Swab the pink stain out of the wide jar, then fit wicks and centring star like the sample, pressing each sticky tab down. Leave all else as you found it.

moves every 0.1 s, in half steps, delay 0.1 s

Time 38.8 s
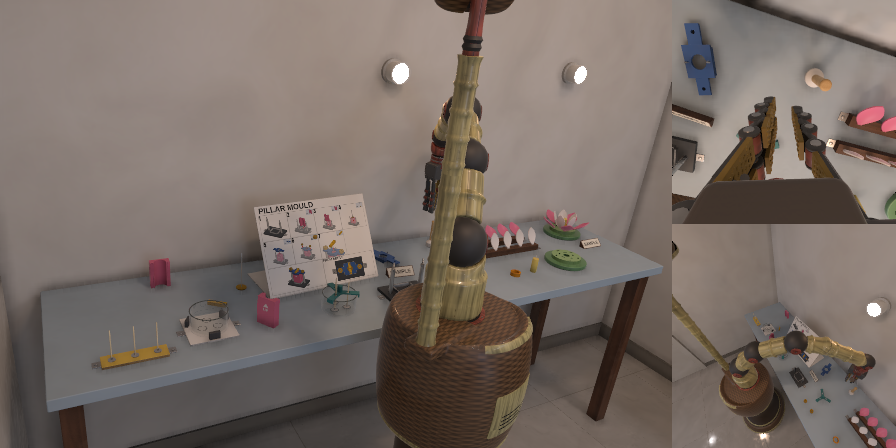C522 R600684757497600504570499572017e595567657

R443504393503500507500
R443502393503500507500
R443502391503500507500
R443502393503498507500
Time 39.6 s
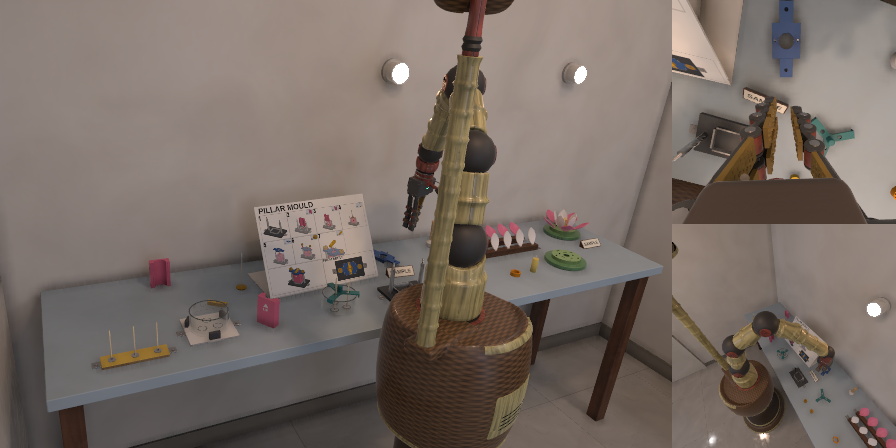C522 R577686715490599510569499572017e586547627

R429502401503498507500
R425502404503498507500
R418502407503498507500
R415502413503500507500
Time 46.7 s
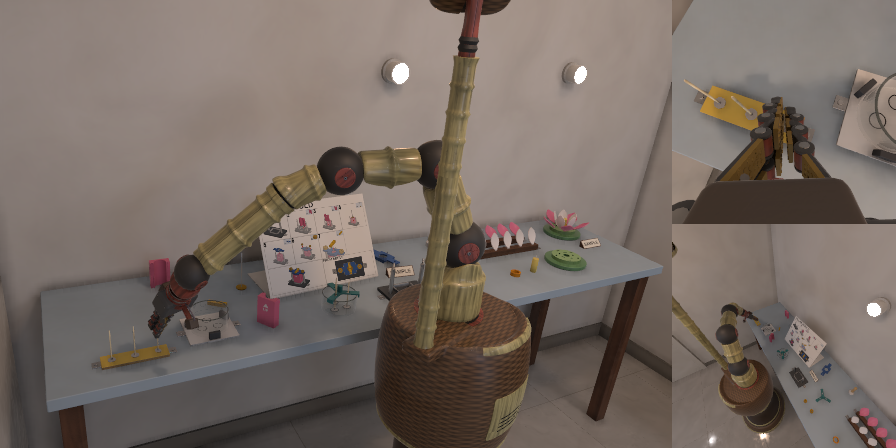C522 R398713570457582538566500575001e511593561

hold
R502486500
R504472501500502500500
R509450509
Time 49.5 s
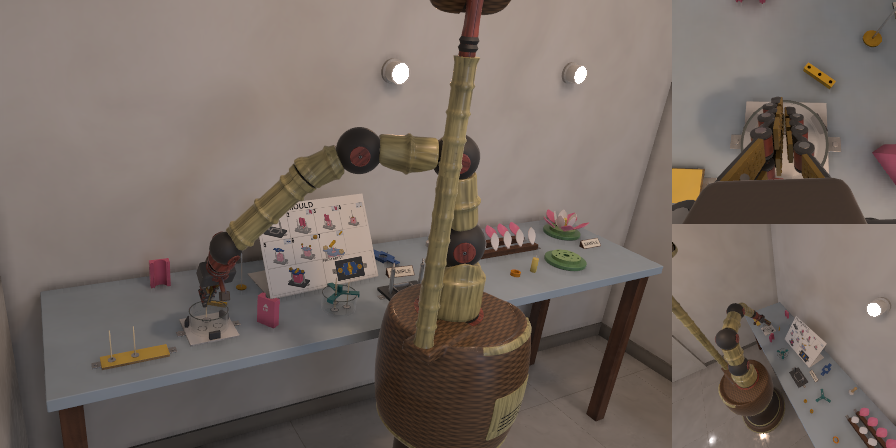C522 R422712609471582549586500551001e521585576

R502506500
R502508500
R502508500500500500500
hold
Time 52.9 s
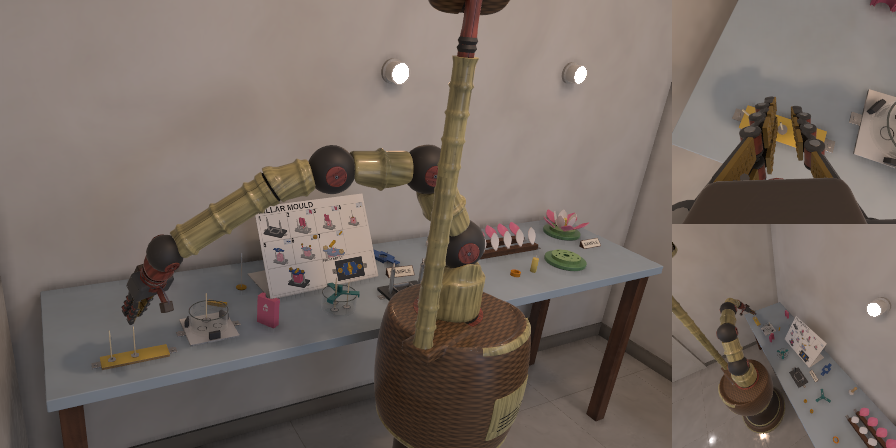C522 R385700563458582539567499574017e506592558

R502500500
hold
hold
hold
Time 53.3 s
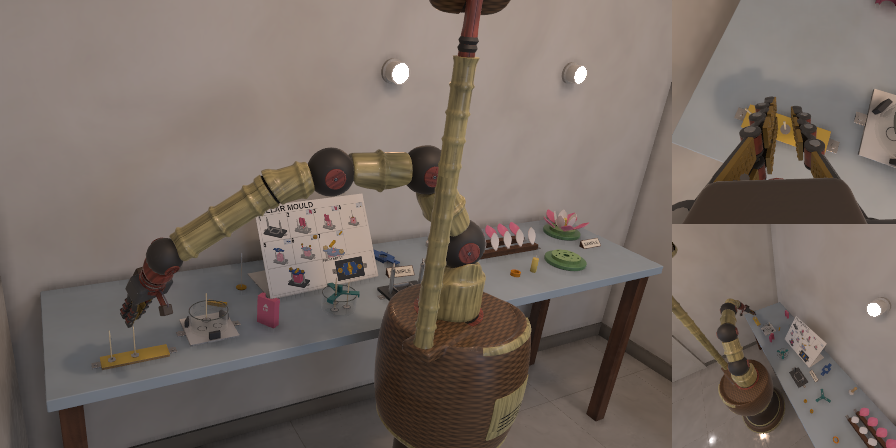C522 R385701563457582538567500575017e505593558

R502506500
R502520500
R504542501
R502554500
R502548500
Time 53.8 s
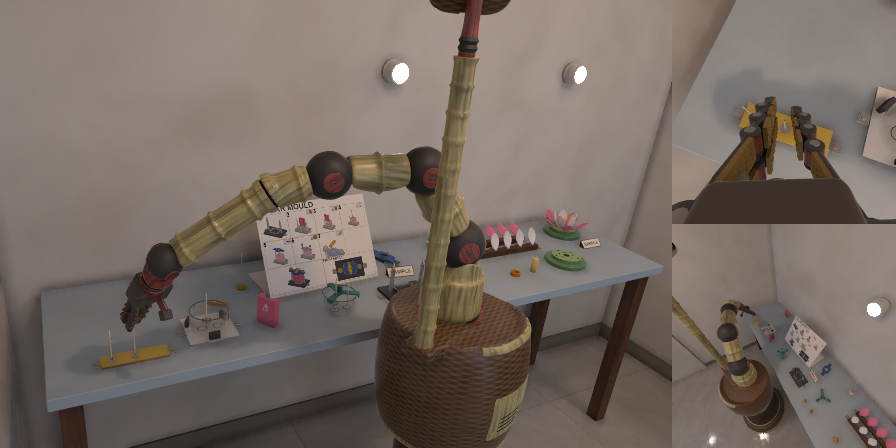C522 R385707563457582538567500574017e503597557

R504532501500498500500
R504512501
hold
hold
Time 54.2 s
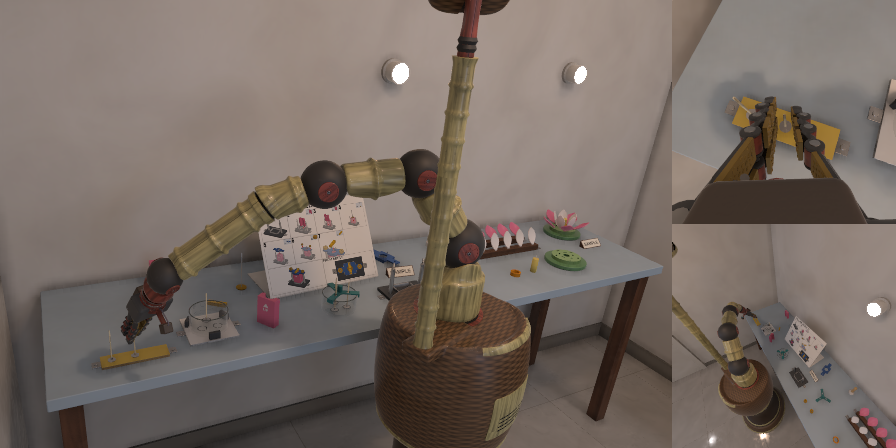C522 R385713564457582538566500575017e502600557

R504496499500500500483
hold
hold
hold
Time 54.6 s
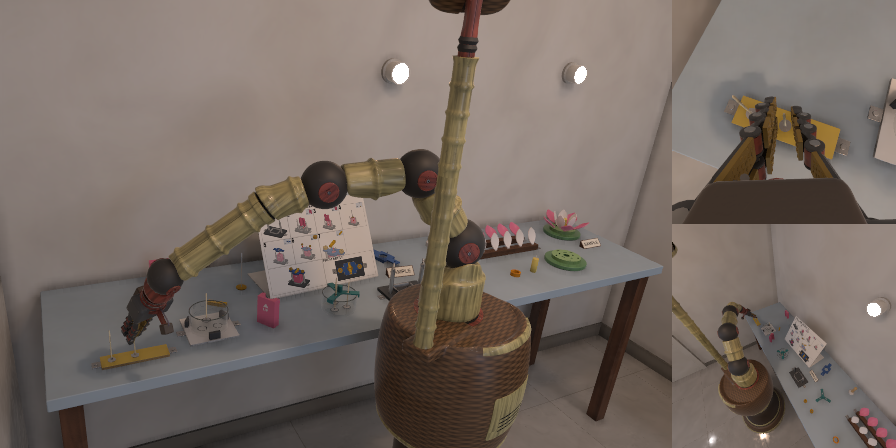C522 R385714563457582538566500575017e502600557

hold
hold
hold
hold
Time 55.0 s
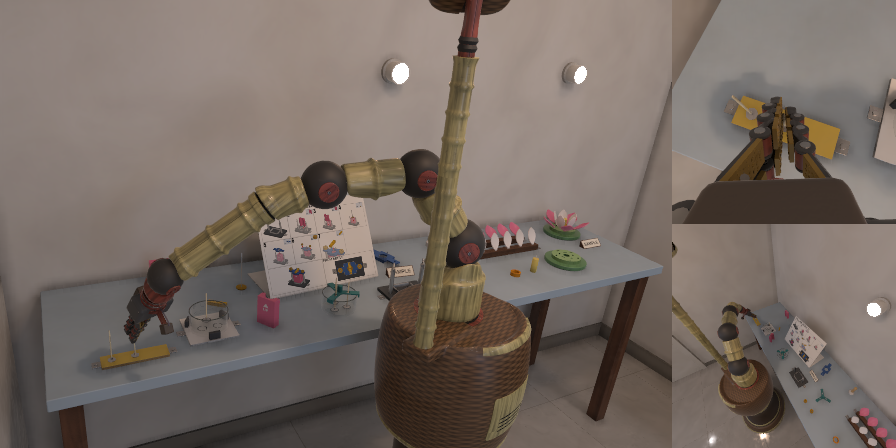C522 R385713563457582538566500575002e502600557

hold
hold
hold
hold
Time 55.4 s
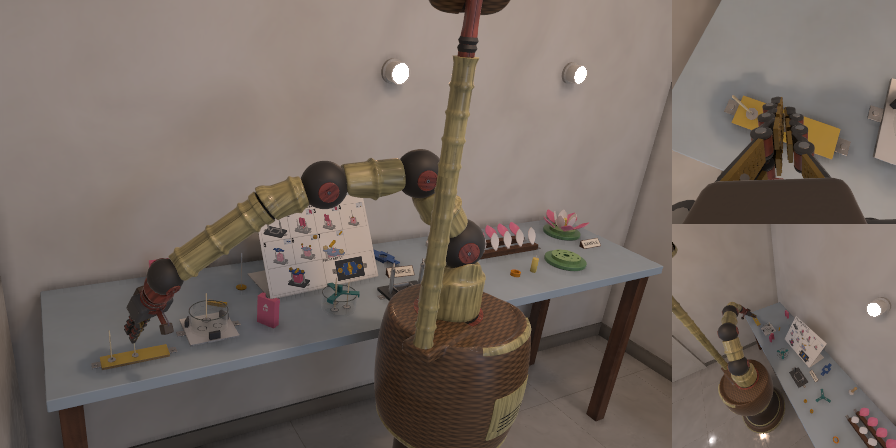C522 R385713563457582538566500575001e502600557

R504482501
R507466505500502502500
R521446519498506502500
R543438538498510500500
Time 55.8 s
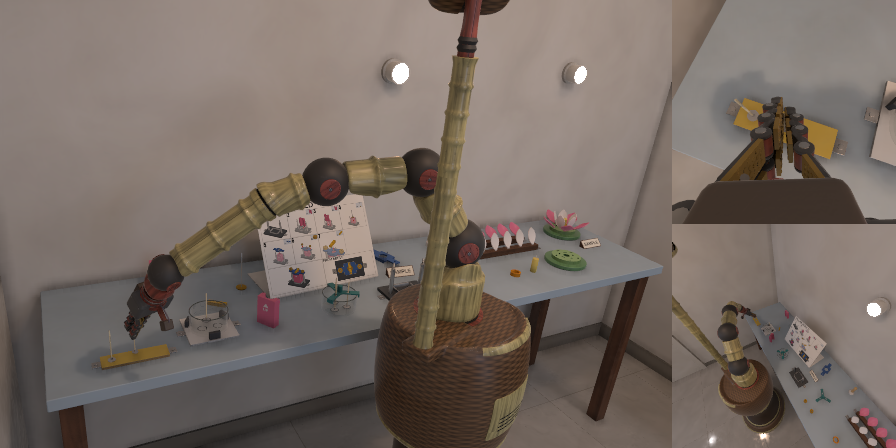C522 R386709565457582539567500574001e505596558

R564438560500516500500
R580448574500520498500
R587458581500522498500
R589462583500522498500
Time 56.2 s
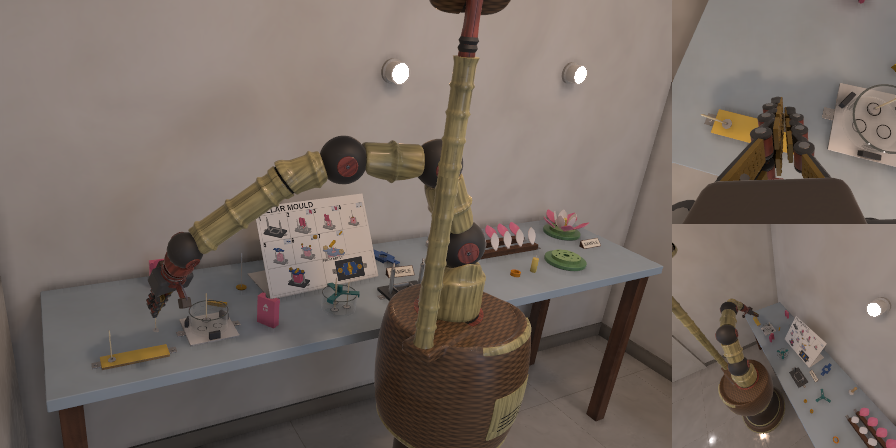C522 R400698578462582542575501566001e515584564

R591466584502524498500
R587474581502522498500
R575496569502520498500
R559524553500516498500
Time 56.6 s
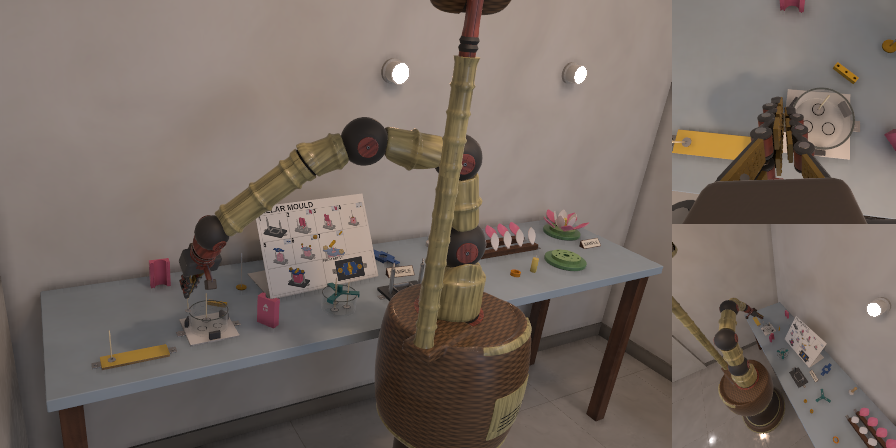C522 R417694594468582548584501554001e525576570

R534558531
R512576512
R504566501
R502540498
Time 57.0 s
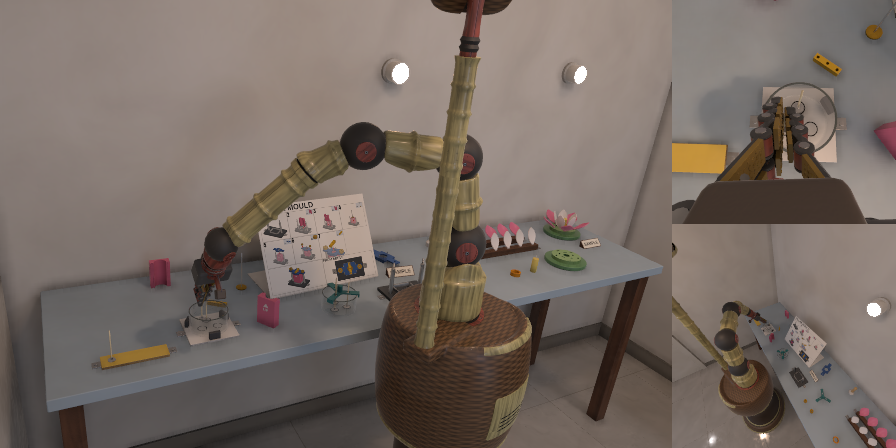C522 R421708598472582549586499551001e522582571

R504514499500500502500
hold
R504496501
hold
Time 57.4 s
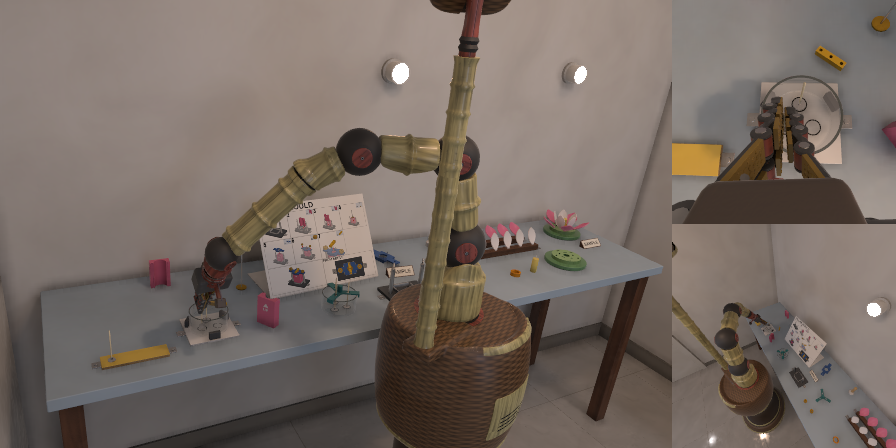C522 R421710598471582549586500551001e521584571

hold
hold
R504500501
R504506501
R504508501
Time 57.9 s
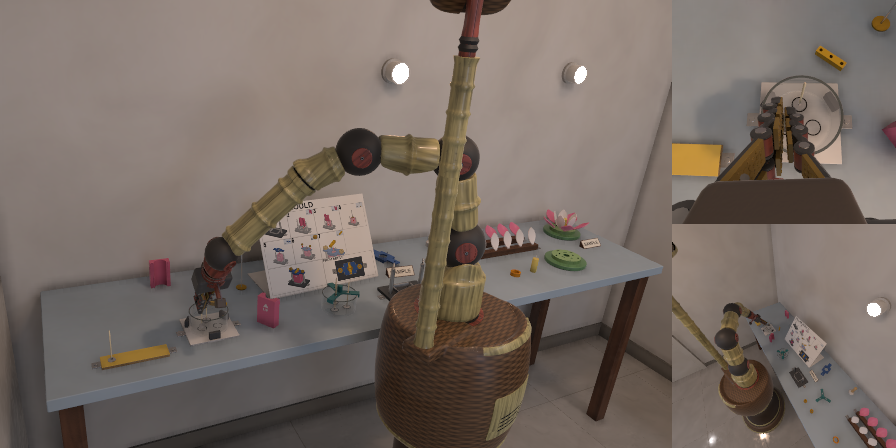C522 R421710598471582549586500551001e521584571

R502508498
R502504498
R504504501
R504506501
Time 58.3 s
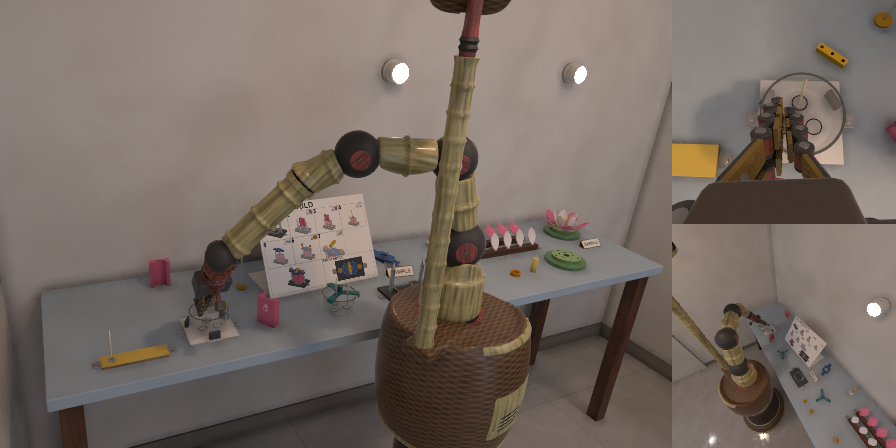C522 R421712598471582549586500551001e520585571

R504510501
hold
hold
hold
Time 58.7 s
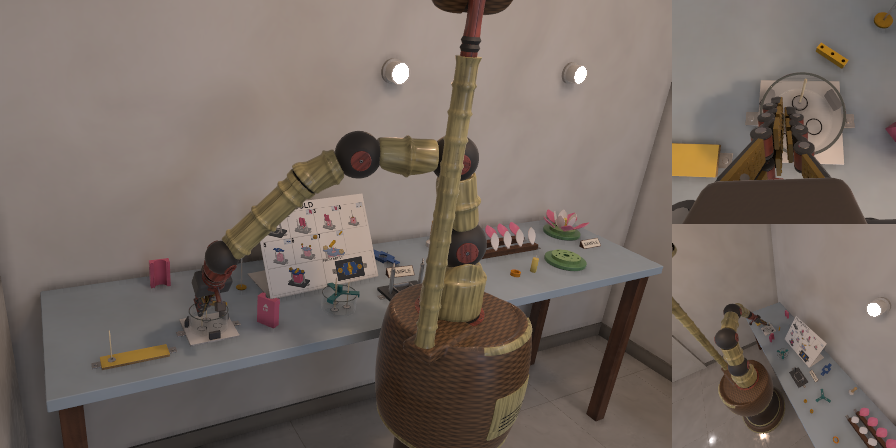C522 R421712598471582549586500551001e520586571

hold
hold
R504506501
R504502501500500500511
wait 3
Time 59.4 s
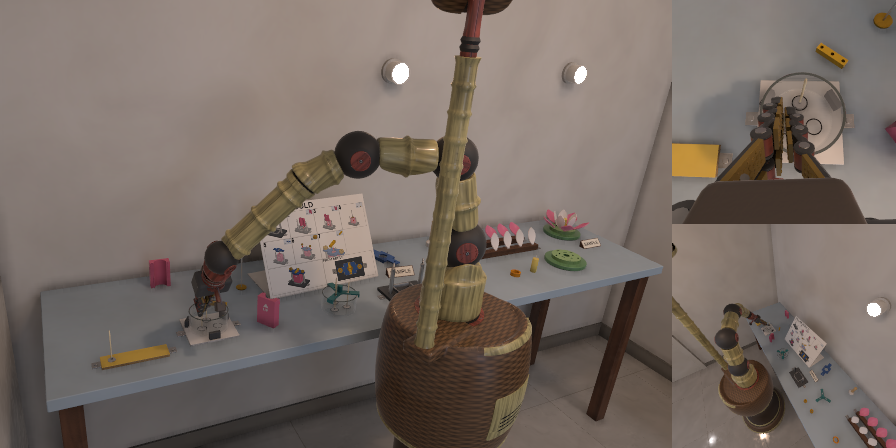C522 R421712598471582550586500551001e520585571

hold
hold
hold
hold
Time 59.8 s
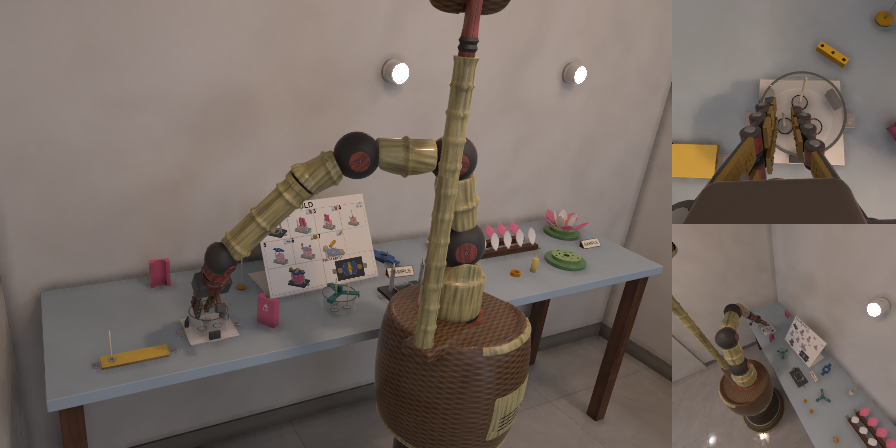C522 R421713598471582549586500551017e520586571

hold
hold
R502484500
R504468501
R502442500
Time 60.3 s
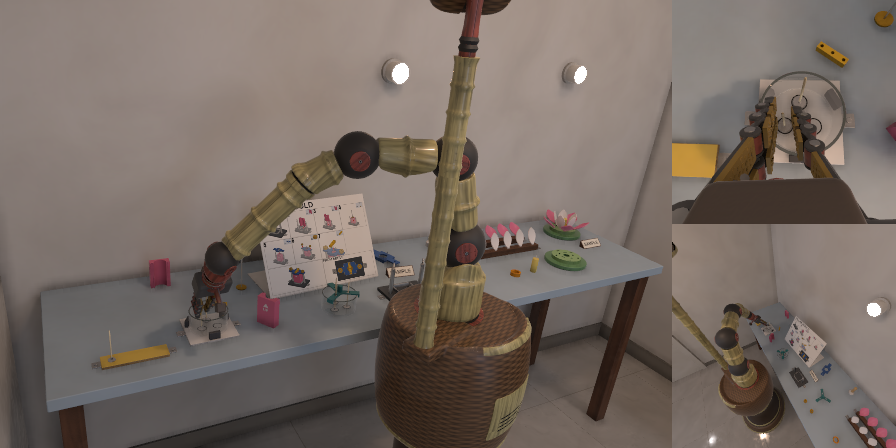C522 R421711598471582550586500551017e521584571

R500424498
R484416484500496500500
R464426467500492500500
R439454447500488500500
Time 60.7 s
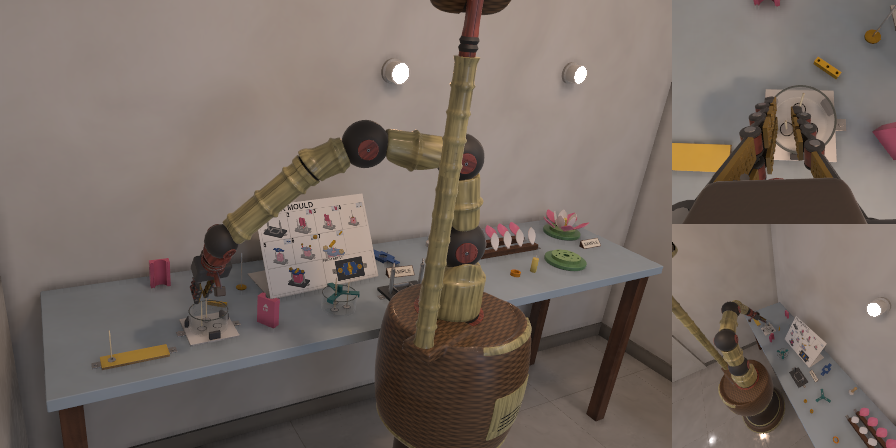C522 R419697596470582549585500552017e524577570

R421480434500486500500
R413498427500484500500
R412502427500484500500
R415502427500484502500
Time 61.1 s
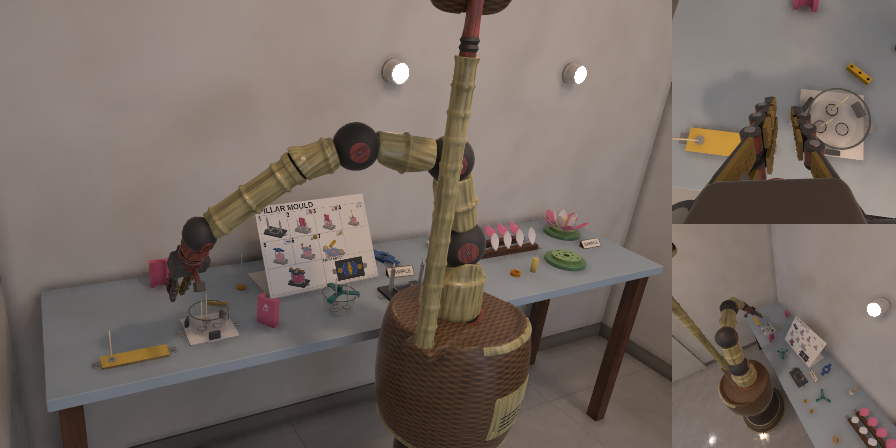C522 R402694582466582546580500560017e514583564

R415502427500482502500
R416504425500482502500
R413504427500482502500
R423510434500484502500
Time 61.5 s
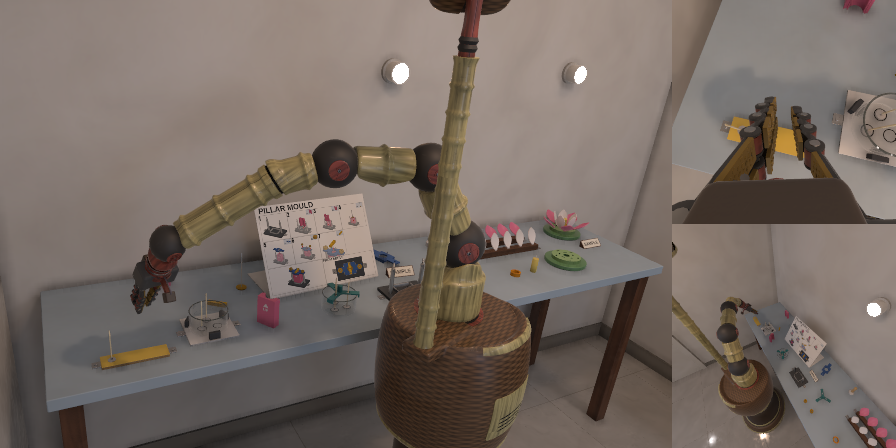C522 R385696567461582542573499569017e503593558

R433514444500486502500
R459518462
R480516481499494504500
R497508495
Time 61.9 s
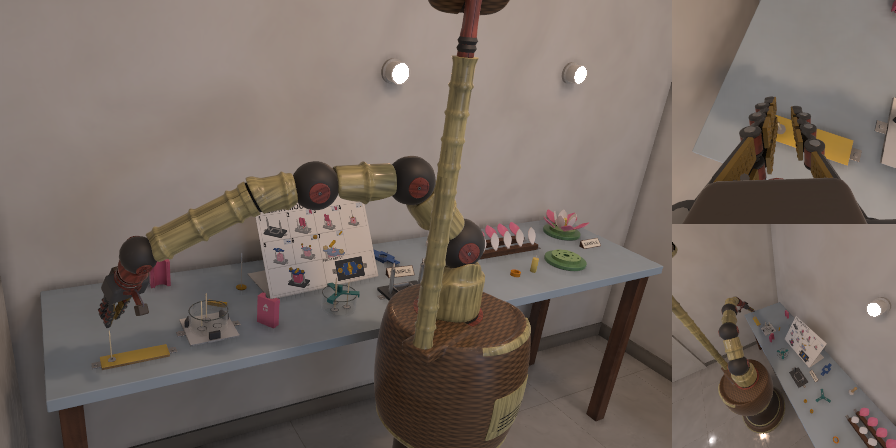C522 R372700557459582539567499574017e497602554

hold
hold
hold
hold
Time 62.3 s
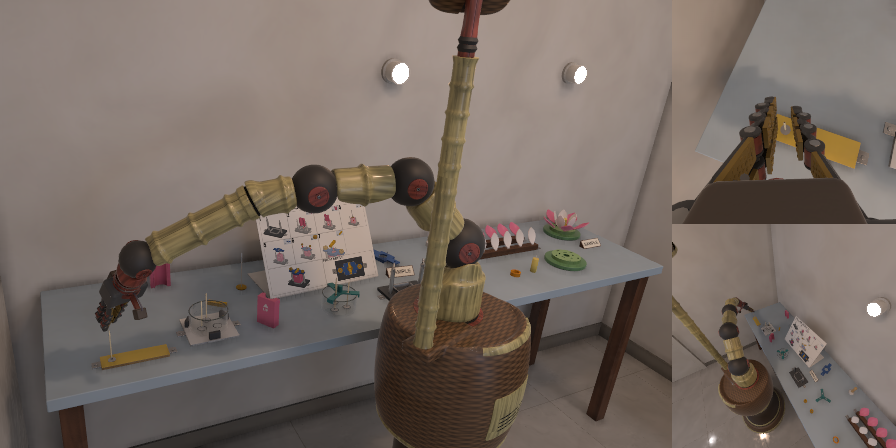C522 R372700557457582538566500575017e497602554

hold
R504506501
R504520501
R504542501
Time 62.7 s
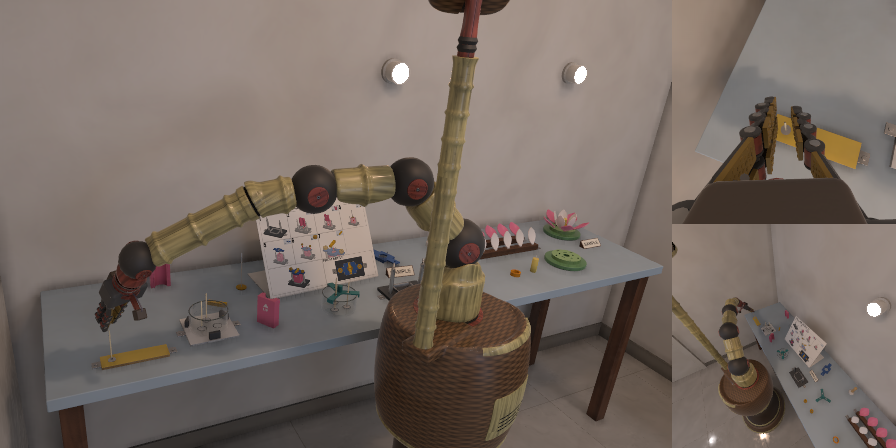C522 R372702557457582538566500575017e496603554

R502552498
R504550499
R504532499
R504512501
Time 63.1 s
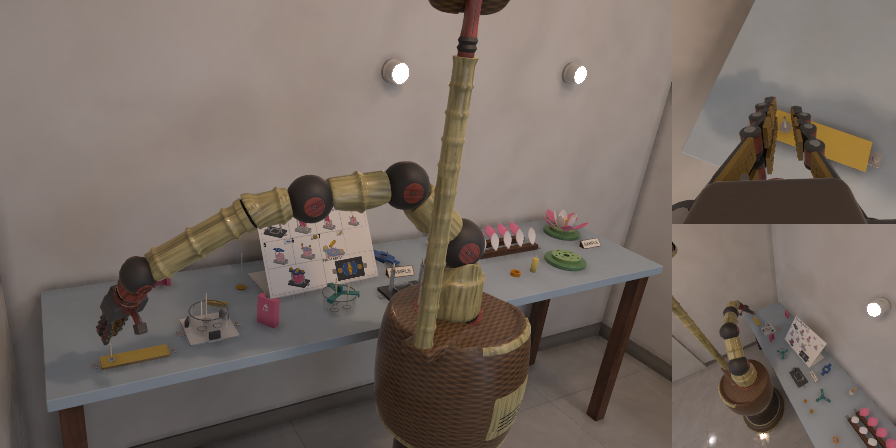C522 R372712557457582538566500575017e495609553

hold
hold
R504494501498500500483
hold
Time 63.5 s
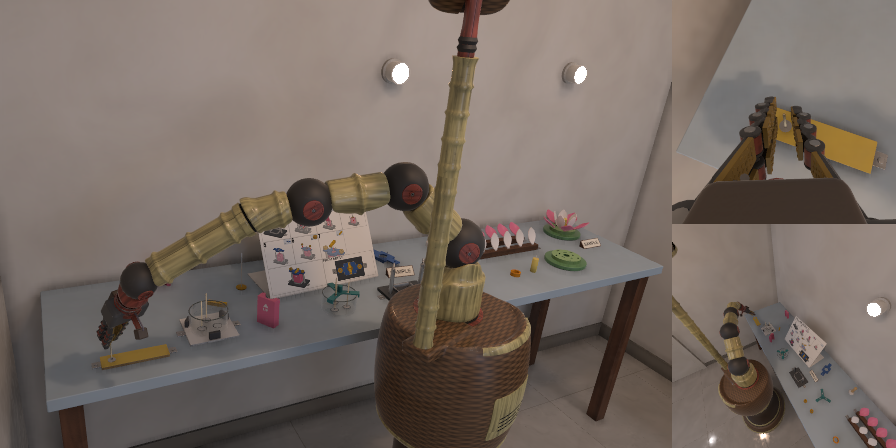C522 R372713557457582538566500575017e495610554

hold
hold
hold
hold
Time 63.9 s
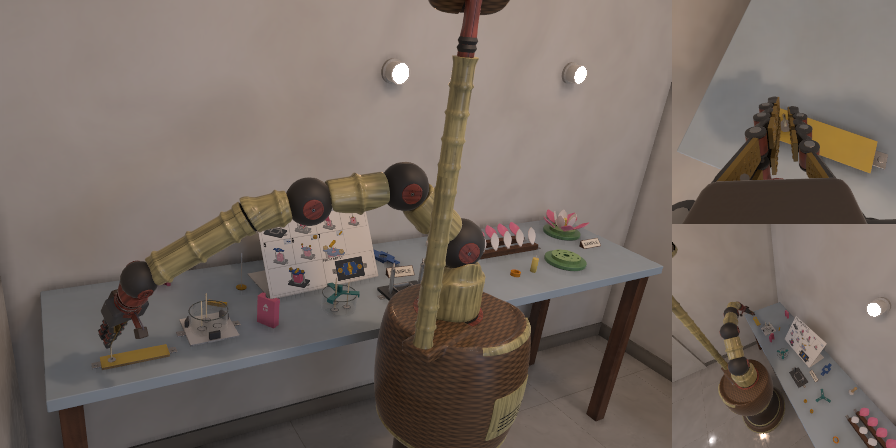C522 R372713557457582537566500575003e495610554

hold
hold
hold
hold
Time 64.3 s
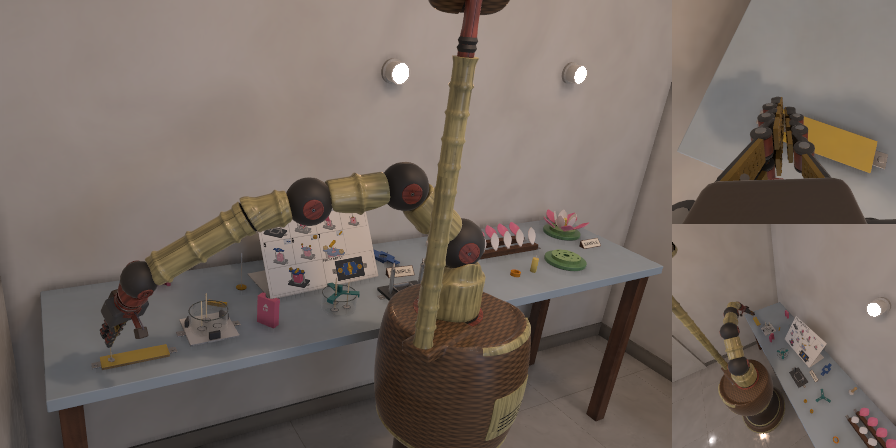C522 R372713557457582537566501575001e495610554

R504484501
R508470503
R527452512500504500500
R551444525500508500500
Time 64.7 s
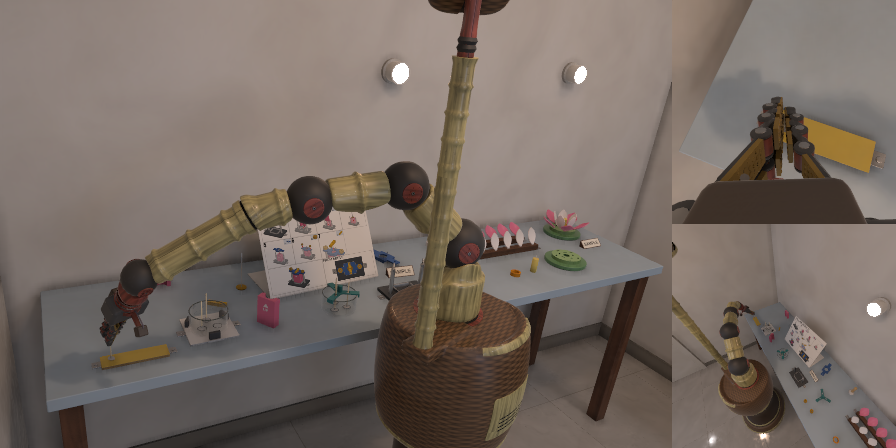C522 R372710557457582537566501575001e496605554

R577450539500510500500
R596462552500512498500
R605474557500514498500
R605478557502516498500
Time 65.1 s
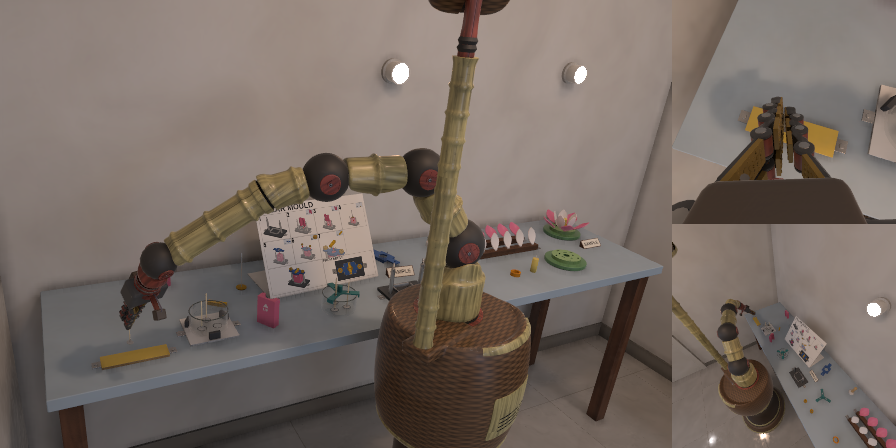C522 R388702566459582540571501570001e508590559

R605482557502516498500
R602482561502516498500
R600480567500516498500
R597478572500516498500
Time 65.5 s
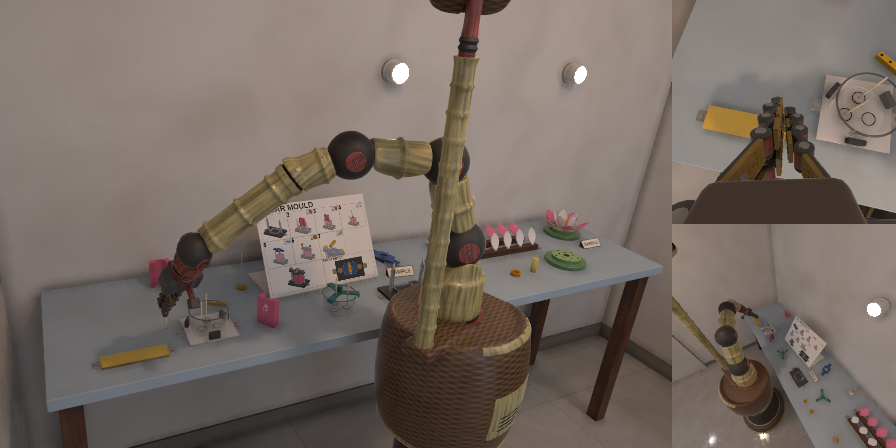C522 R408698577463582545578501563001e521580564

R592480578500516498500
R583484585500516498500
R569500585500514498500
R553520578502512498500
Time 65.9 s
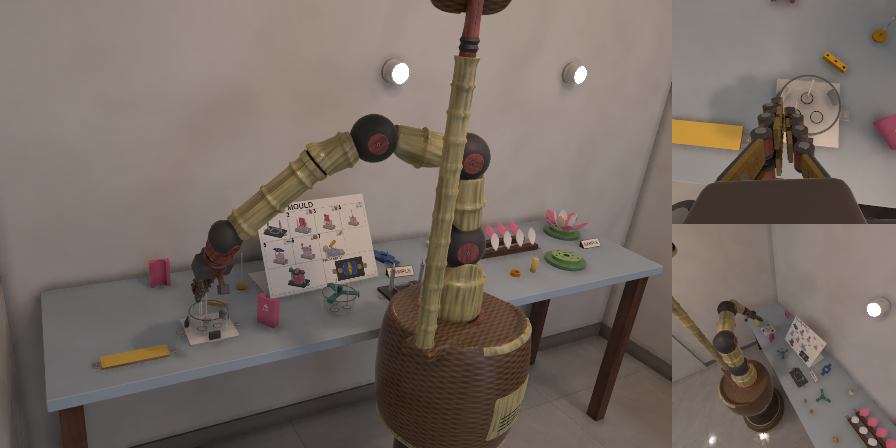C522 R425695593468582547584501555001e531573571

R535550553502508498500
R518566529
R509560509
R506540503
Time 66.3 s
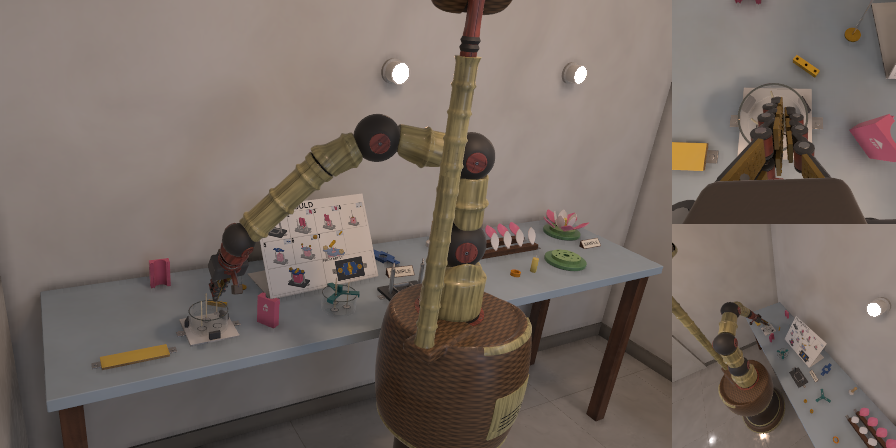C522 R431706603471582550586500551001e528578573

R504514499
hold
hold
hold
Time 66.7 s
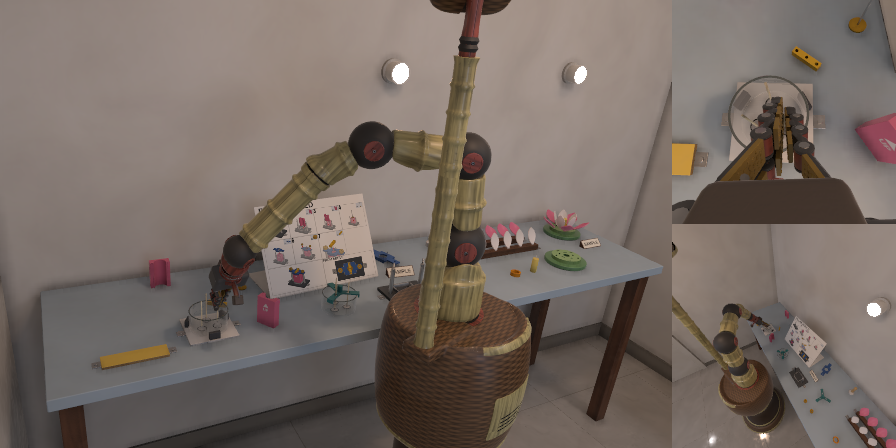C522 R431709603471582550586500551001e528580573

hold
hold
R502502500
R502506498
